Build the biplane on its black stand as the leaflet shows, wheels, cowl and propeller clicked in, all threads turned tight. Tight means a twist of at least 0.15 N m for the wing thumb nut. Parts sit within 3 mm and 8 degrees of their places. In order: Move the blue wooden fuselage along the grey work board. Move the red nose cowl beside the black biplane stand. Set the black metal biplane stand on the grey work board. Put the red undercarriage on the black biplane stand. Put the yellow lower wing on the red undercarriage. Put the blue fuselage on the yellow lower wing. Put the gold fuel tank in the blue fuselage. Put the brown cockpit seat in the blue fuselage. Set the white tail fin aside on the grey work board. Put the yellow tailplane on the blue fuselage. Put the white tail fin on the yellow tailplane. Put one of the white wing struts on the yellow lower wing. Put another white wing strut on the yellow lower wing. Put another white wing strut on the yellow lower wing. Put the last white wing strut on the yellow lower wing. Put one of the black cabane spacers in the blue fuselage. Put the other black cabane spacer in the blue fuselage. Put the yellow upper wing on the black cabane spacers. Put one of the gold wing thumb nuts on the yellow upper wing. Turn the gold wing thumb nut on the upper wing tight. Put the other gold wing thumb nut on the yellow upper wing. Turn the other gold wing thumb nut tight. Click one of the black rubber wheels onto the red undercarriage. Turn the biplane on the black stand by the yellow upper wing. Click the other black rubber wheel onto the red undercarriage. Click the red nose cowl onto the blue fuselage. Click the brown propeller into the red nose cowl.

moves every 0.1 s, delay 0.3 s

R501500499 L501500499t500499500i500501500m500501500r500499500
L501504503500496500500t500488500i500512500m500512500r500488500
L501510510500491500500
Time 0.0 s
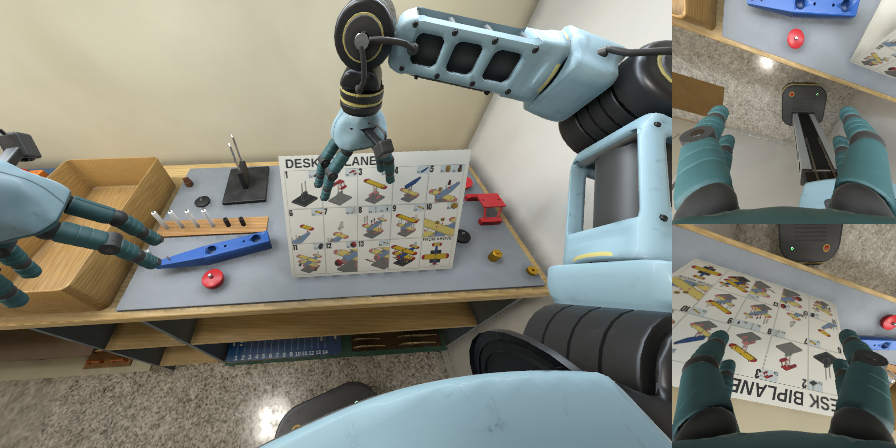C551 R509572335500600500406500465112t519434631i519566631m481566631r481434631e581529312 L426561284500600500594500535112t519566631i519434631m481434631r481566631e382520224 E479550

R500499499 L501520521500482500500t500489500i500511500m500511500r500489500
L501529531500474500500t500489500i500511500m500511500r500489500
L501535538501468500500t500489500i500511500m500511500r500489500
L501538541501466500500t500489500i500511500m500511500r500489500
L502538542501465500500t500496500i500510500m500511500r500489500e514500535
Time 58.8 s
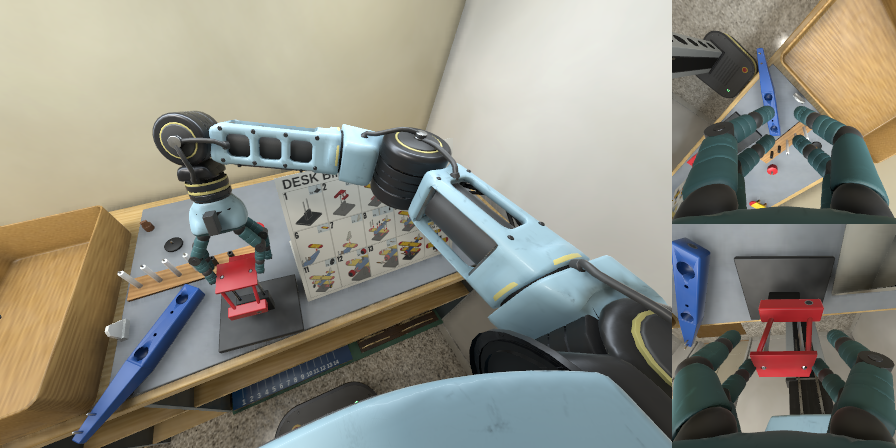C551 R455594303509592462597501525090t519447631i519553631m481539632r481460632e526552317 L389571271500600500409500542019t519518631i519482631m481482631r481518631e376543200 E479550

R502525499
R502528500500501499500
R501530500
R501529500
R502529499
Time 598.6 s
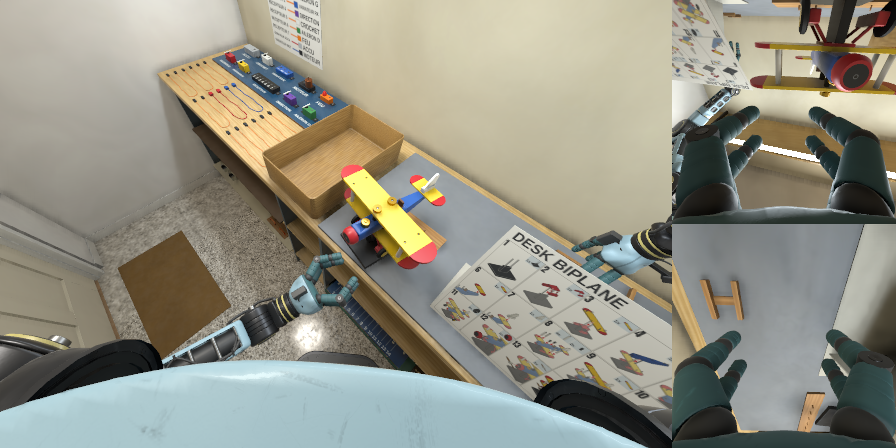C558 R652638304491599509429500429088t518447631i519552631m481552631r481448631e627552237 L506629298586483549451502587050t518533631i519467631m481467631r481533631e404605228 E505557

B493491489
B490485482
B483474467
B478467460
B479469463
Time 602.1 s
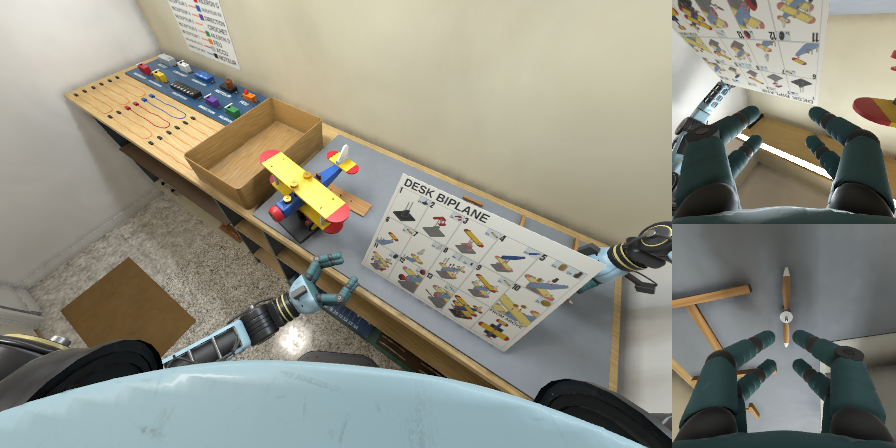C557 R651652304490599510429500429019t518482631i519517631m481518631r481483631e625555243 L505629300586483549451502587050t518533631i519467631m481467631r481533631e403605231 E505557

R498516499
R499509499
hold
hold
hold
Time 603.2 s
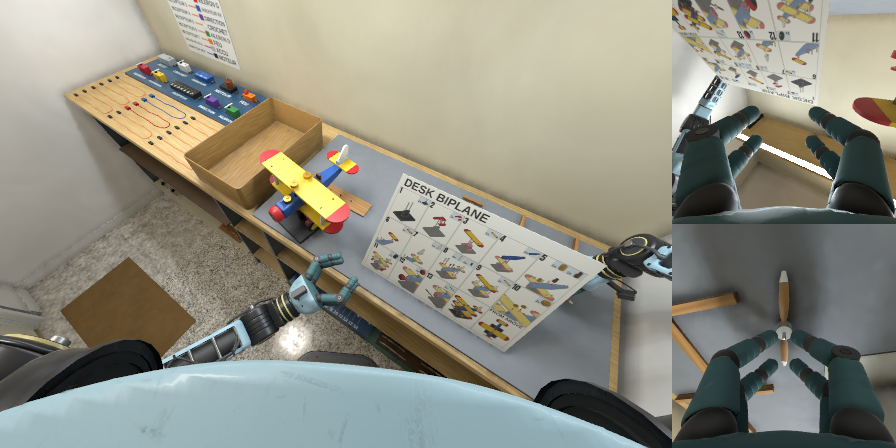C557 R650661303490599510429500429010t518488631i519513631m481512632r481487631e624558247 L505629300586483549451502587050t518533631i519467631m481467631r481533631e403605230 E505557

Rt500505500i500494500m500495500r500505500
R499499500t500500499i500499499r500505500
Rt500505497i500492496m500494497r500506497
Rt500510495i500486493m500488493r500511494
Rt500512494i500482491m500483490r500515491
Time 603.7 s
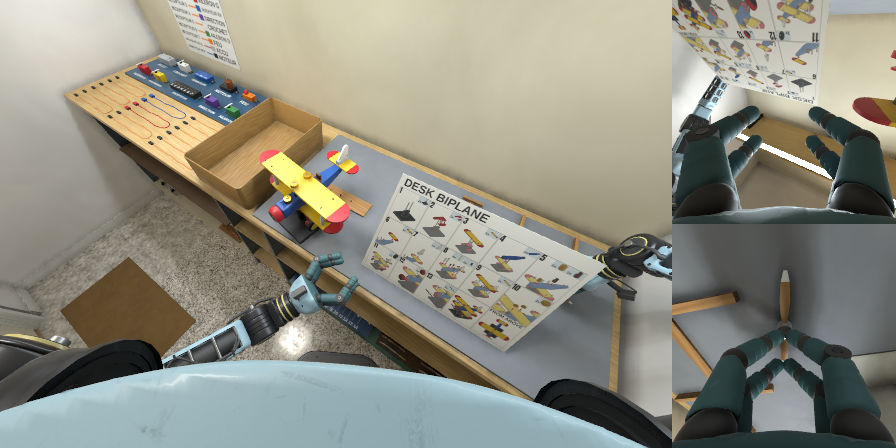C557 R650661303490599510429500429001t518492632i519510632m481506632r481492632e624558247 L505629300586483549451502587050t518533631i519467631m481467631r481533631e403605230 E505557

hold
Rm500485492
Rt500507497i500487494m500490495r500509495
Rt500504499i500491496m500494497r500505498
hold
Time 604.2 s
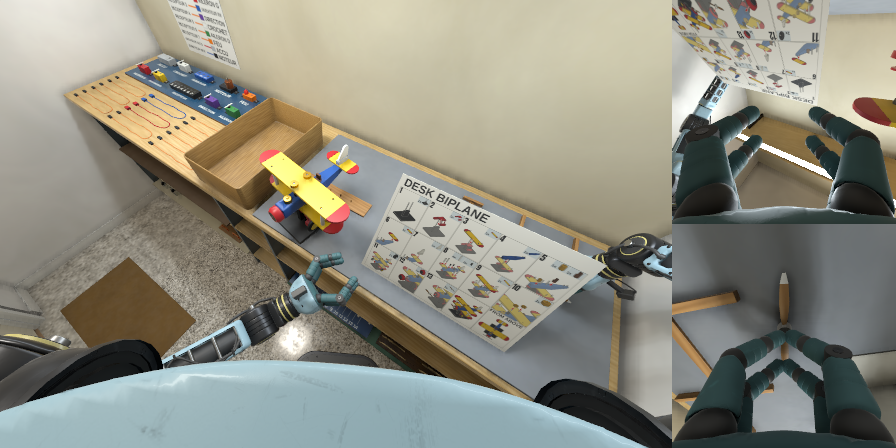C557 R650661303490599510429500429000t518495630i519509631m481504631r481494630e624558247 L505629300586483549451502587050t518533631i519467631m481467631r481533631e403605230 E505557

hold
hold
hold
hold
hold
hold
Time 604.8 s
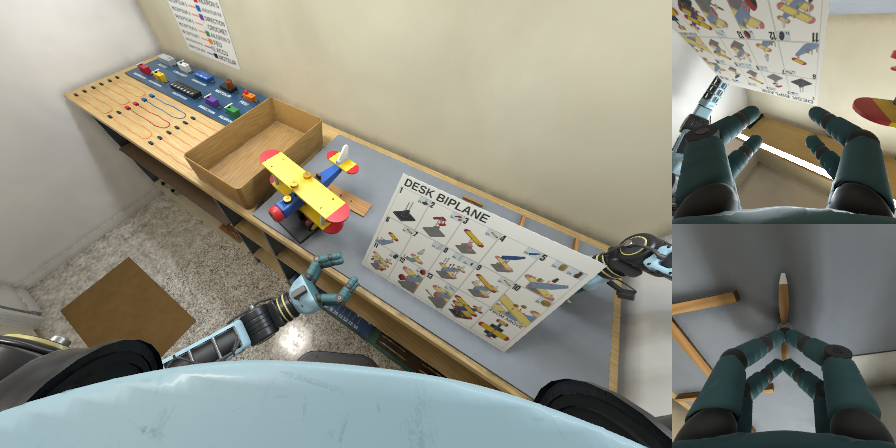C557 R650661303490599510429500429000t518493631i519509631m481505631r481493631e624558247 L505629300586483549451502587050t518533631i519467631m481467631r481533631e403605230 E505557

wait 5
Rt500503499i500496499m500497499r500503499
Rt500501500i500501500m500501500r500501500
Rt500498500i500502500m500502500r500498500
Rt500496500i500504500m500504500r500496500
Rt500489500i500509500m500510500r500490500
Ri500507499r500493500
Rt500494499i500504499r500495500
hold
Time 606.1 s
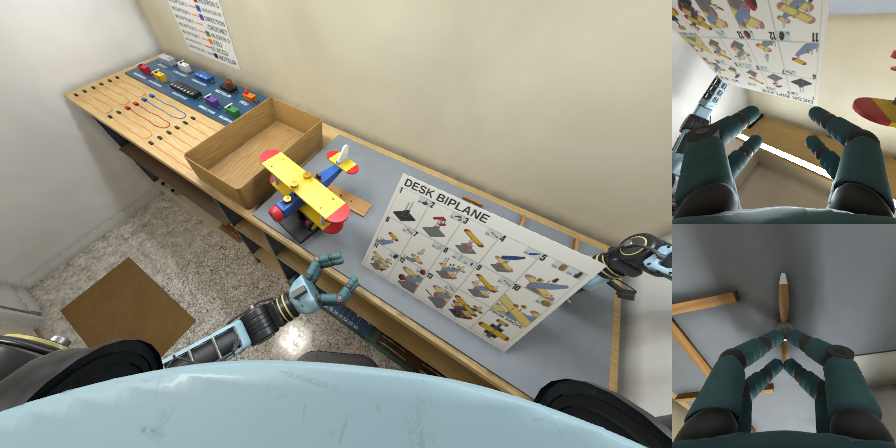C557 R650661303490599510429500429005t518490631i519512632m481508631r481490631e624558247 L505629300586483549451502587050t518533631i519467631m481467631r481533631e403605230 E505557

R499499499m500502500
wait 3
R497499500
R496499502
hold
hold
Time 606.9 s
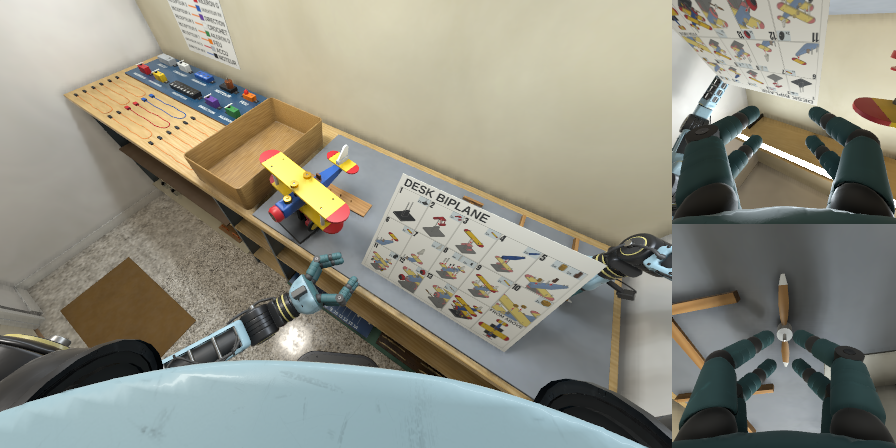C557 R650661303490599510429500429019t518482631i519517631m481517631r481483631e624558247 L505629300586483549451502587050t518533631i519467631m481467631r481533631e403605230 E505557

hold
hold
Rt500504500i500496500m500495500r500505500
hold
Ri500496500m500495500r500505500
Rt500504500i500496500m500495500r500505500
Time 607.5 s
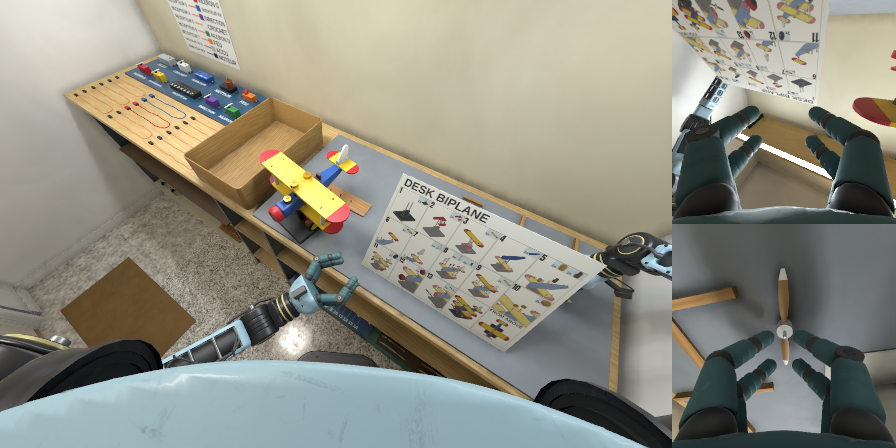C557 R649661304490599510429500429017t518483631i519517631m481516631r481484631e624558248 L505629300586483549451502587050t518533631i519467631m481467631r481533631e403605230 E505557

Ri500496500m500495500r500505500
Rt500504500i500496500m500495500r500505500
Rt500504500i500496500m500495500r500505500
Rt500504500i500496500m500495500r500504500
Rt500504500i500495500
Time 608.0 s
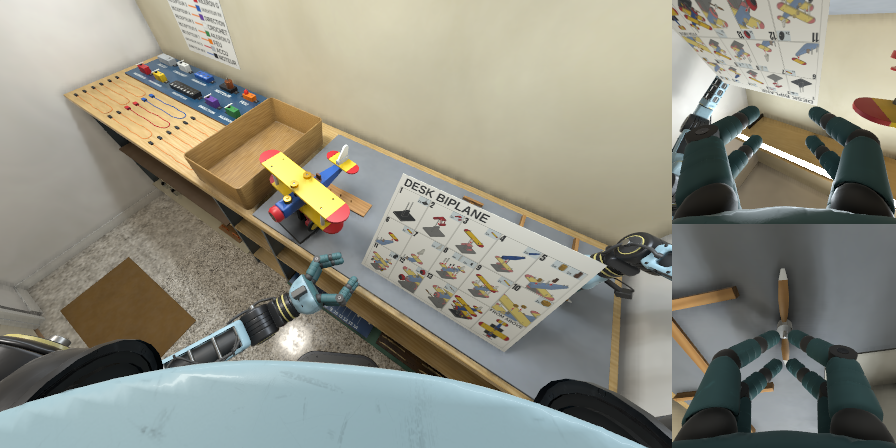C557 R650661304490599510429500429005t518489631i519511631m481509631r481492631e624558247 L505629300586483549451502587050t518533631i519467631m481467631r481533631e403605230 E505557

Rt500501499i500496498m500495497r500505497
Rt500505497i500490495m500489494r500511494
Rt500509495i500484491m500484491r500516491
hold
Ri500486493m500484492r500516492
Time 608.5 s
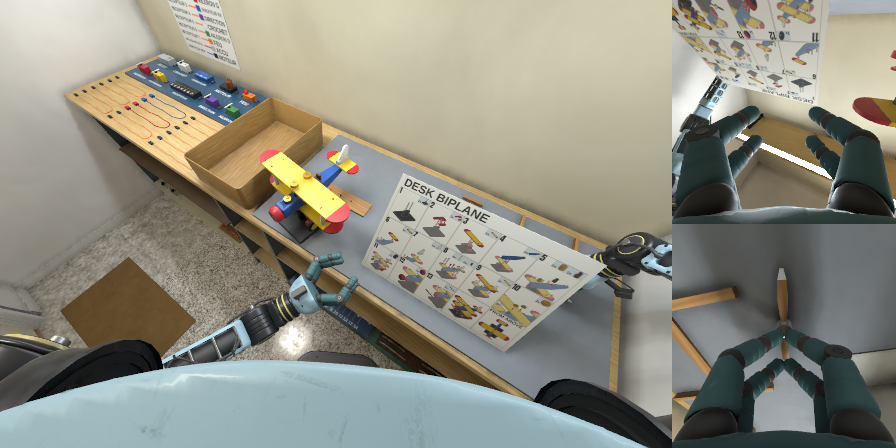C557 R650661304490599510429500429001t518491631i519508631m481506632r481494631e624558248 L505629300586483549451502587050t518533631i519467631m481467631r481533631e403605230 E505557

Rt500506498i500491496m500489495r500511495
Rt500503499i500496498m500493497r500507497
hold
Ri500495498
hold
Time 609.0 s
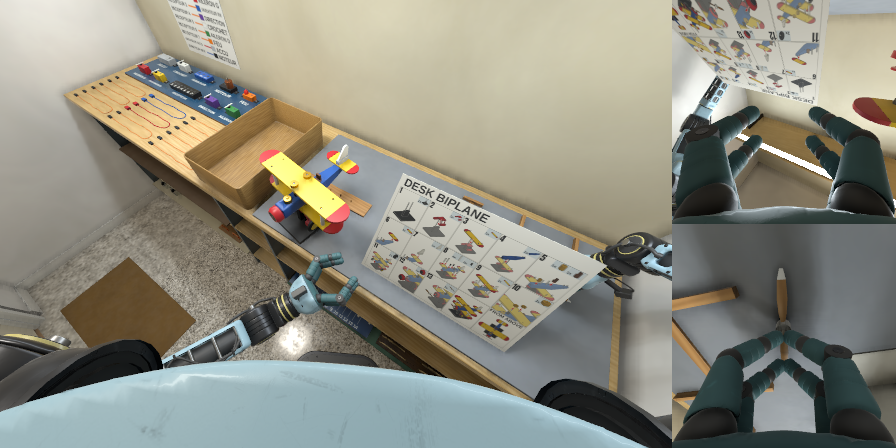C557 R649661304490599510429500429000t518492630i519507630m481506631r481494631e624558247 L505629300586483549451502587050t518533631i519467631m481467631r481533631e403605230 E505557

hold
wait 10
R498486499 L498497501503500503500t500495500i500505500m500505500r500495500
R498470499 L497494503507501507500
R497449500500500502500 L495490505513501511500t500495500
R494434500499499504500t500504498i500492497m500491496r500509496 L494487506518502515500t500495500i500504500m500505500r500496500
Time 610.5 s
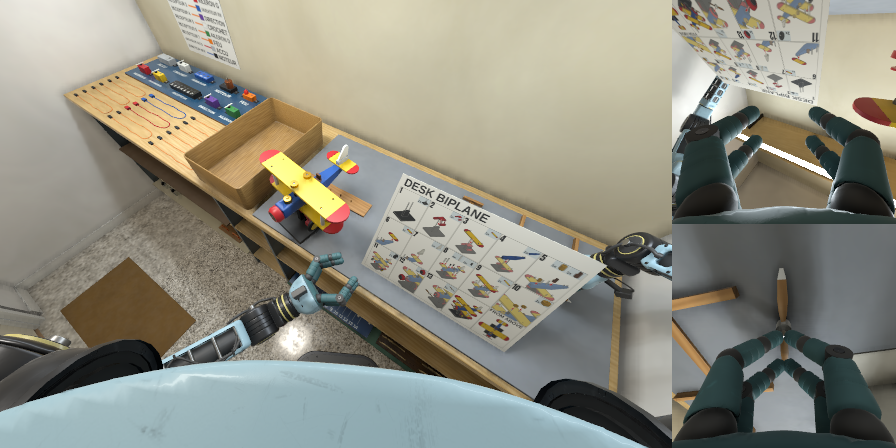C557 R649660304490599510429500429000t518492630i519508630m481506631r481494631e624558247 L505629300586484548451501587049t518532631i519467631m481468631r481533631e403605230 E505557

R492425501499499505500t500506498i500491496m500489495r500511495 L494485507520503516500t500495500i500504500r500496500
R492422500499499506500t500507497i500489495m500488494r500512494 L494484508521503517500i500504500m500504500r500496500
R492422501499500507500i500488494m500486493r500514493 L494485509521504516500t500497499i500505499m500505499r500495499
R492422500499500507500t500508496i500486493m500485492r500515492 L494485509521504516500t500490497i500516496m500516496r500484496
R491422501499499507500m500484492r500516492 L494485509522505515500t500497500i500504500m500504500r500496500
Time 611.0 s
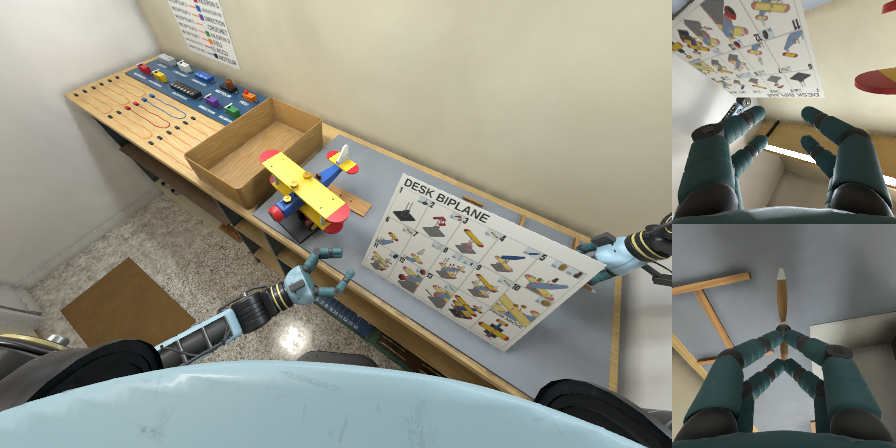C557 R647633305485598510430497429000t518493630i519508630m481506631r481494631e627551234 L503624303590491542457469585034t518524631i519474631m481474631r481526631e397602236 E505557

R490422501499499507500 L494484508522506514500t500503501i500497501m500497501r500503501
R487422501499499508500i500486493 L494484508523506513500i500493502r500507502
R480426502498499509500 L493484508523507512500
R464441505498499512500 L494484508523507512500
R446459508498498515500 L494485508523508511500
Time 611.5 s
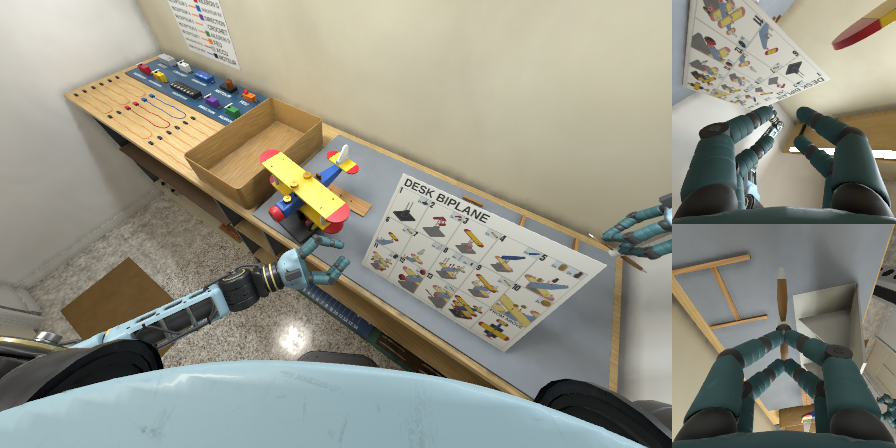C557 R644599305476597509431489429000t518493630i519507630m481506631r481495631e627549230 L501617307594499533475434571029t518523631i519478630m481478630r481522630e390596245 E505557

R432478511498498517500 L494485509523508510500
R426491511498498518500 L494485509523508509500
R423498511498498518500 L494484508523509509500
R422499511498498519500 L494484508524509508500
R422500512498499519500 L494484508524509507500
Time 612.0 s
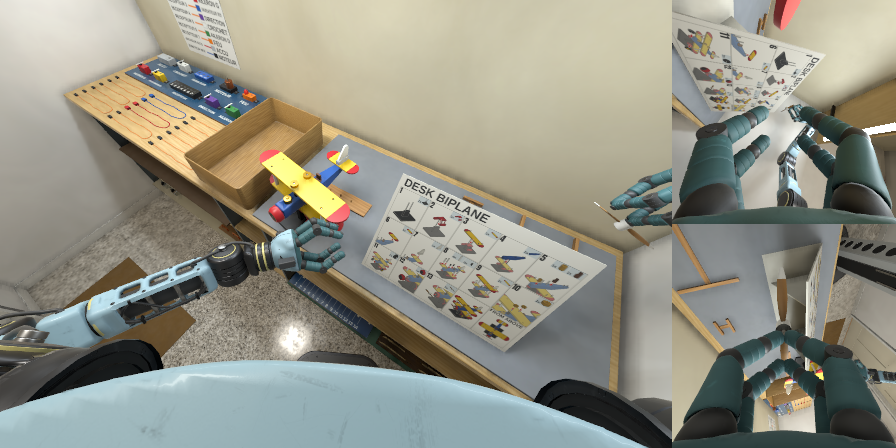C557 R621582309457590506436474428000t518493630i519507630m481506631r481495631e627547233 L499611311597505523494411545031t518524631i519476631m481476631r481524631e386589254 E505557

R422500512498499519500 L494485508524510506500
R422500512498499518500e498497516 L494485509524510506500e500497509
R422500512499499518500 L495485509524510505500e501494513
R422500511499499518500 L495485509524510504500
R423501511499499519500 L495485508524511503500
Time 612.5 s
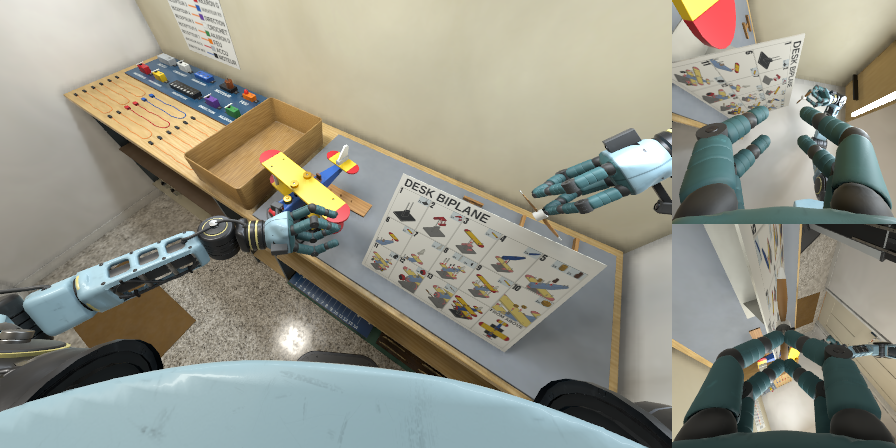C557 R587582315435576502447456427000t518493630i519507630m481506631r481495631e626547237 L497604314599510511509401509032t518524631i519476631m481476631r481524631e385585260 E505557

R423501511499499519500 L495485508524511502500
R423501512499499518500 L495485508524511501500
R422501512498500518500 L495484509524511500500
R422501512498500518500 L494485509524511499500
R422501511499500519500 L495485508524511498500
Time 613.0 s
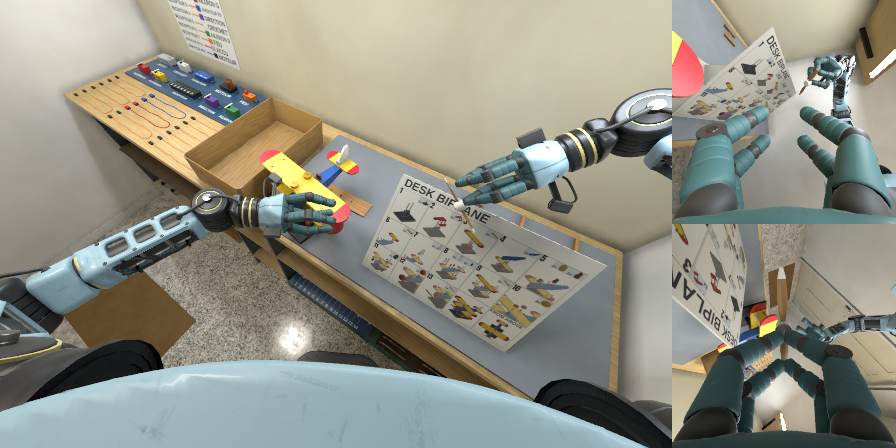C557 R554582321417556499462443427000t518493630i519507630m481506631r481495631e624547249 L495598318599512499512405471032t518524631i519476631m481476631r481524631e387584265 E505557

R424501511499500520500e479515541 L495485508524511497500
R434501509499500522500e477521538 L496486507522510497500
R447502508498500522500 L496488506518508497500
R464502505499500520500 L498491504514506498500
R477501503499500515500 L499493502510504498500
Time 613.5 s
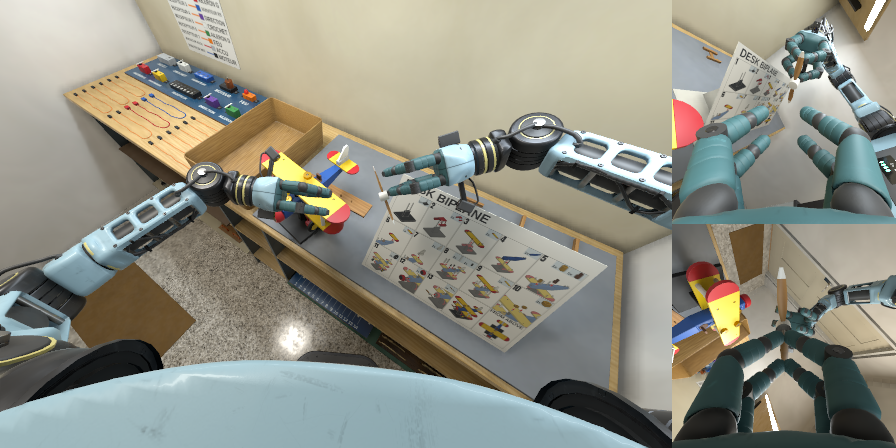C557 R521582326405531497481433428000t518493630i519507630m481506631r481495631e617552266 L493591322598512487501422437032t518524631i519476631m481476631r481524631e391586270 E505557

R489501500500501509500 L500496500
R495500499t500506497i500488494m500486493r500513493
R498500499500501502500t500503499i500493497m500491496r500508496 L500499499501501500500
Rt500502500i500494498m500493497r500507497
R500500499
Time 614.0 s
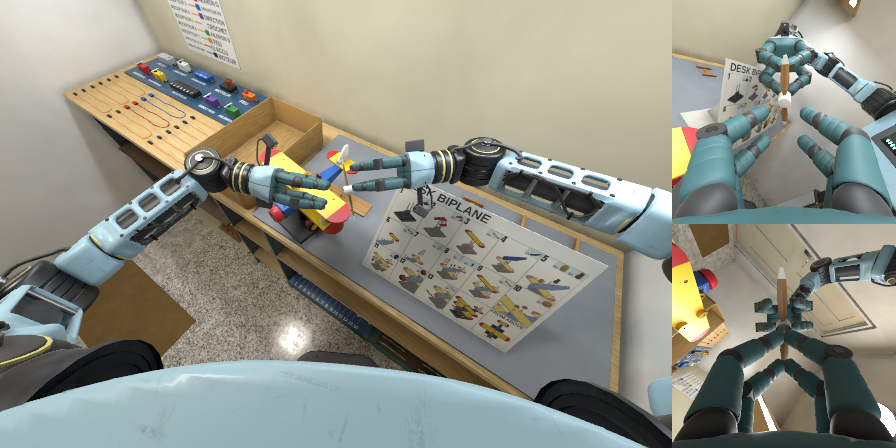C557 R511582328401512496494430429000t518493630i519507630m481506631r481495631e612559271 L492589323598512482495431427032t518524631i519476631m481476631r481524631e393587271 E505557

Rt500503499i500495498
Rt500504499i500494498 L506500497
L513501495500501499500
L519502494
L522503494
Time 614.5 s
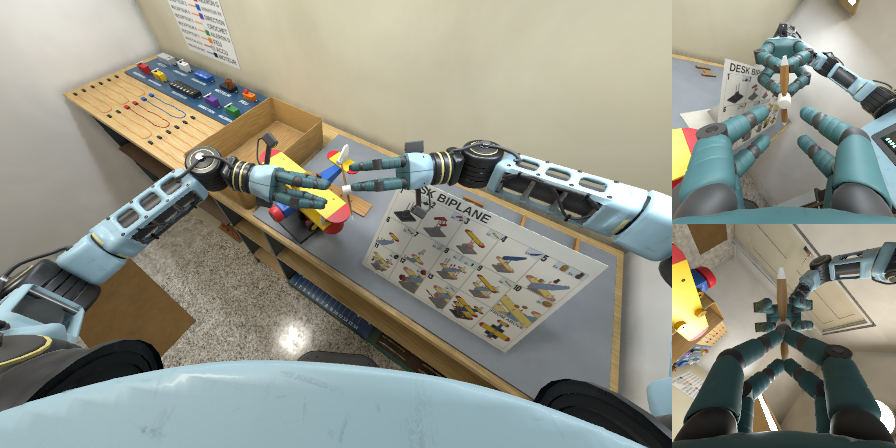C557 R510582328401511497495430429000t518492631i519507631m481506631r481494631e612560271 L492589324598512482495432427032t518524631i519476631m481476631r481524631e393587272 E505557

L520502495
R500499499 L515501496
L508500497
hold
hold
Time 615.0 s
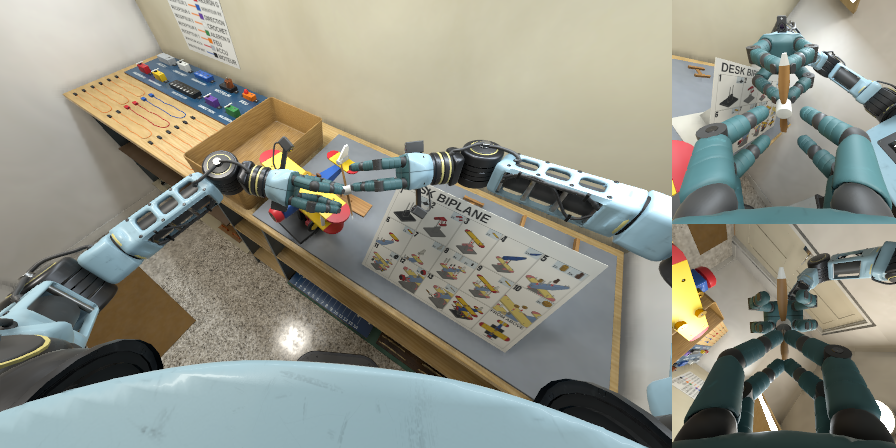C557 R510582328401511497495430429000t518492631i519508631m481506631r481494631e612560271 L500590322598511481493432427032t518524631i519476631m481476631r481524631e397589274 E505557

L500500499
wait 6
Lt500496500i500505500m500504500r500496500
L501500498
Lt500496500m500504500r500496500
Lt500496500i500504500m500504500r500496500
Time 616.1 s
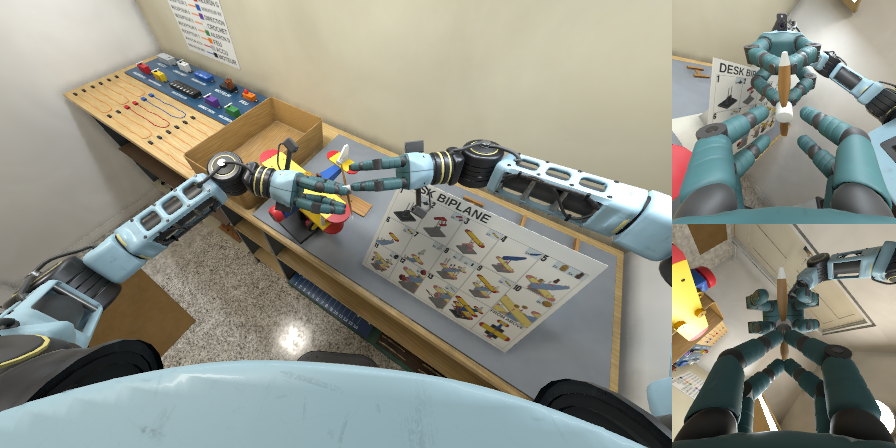C557 R510582328401511497495430429000t518492631i519508631m481506631r481494631e612560271 L502590321598511481493432427030t518523631i519477631m481477631r481523631e398590275 E505557

Rt500504498m500492497r500508497 Lt500496500i500504500m500504500r500496500
Lt500496500i500504500m500504500r500496500
Lt500496500i500504500m500504500r500496500
Lt500496500i500505500m500504500r500496500
Lt500501500i500499500m500504500r500496500
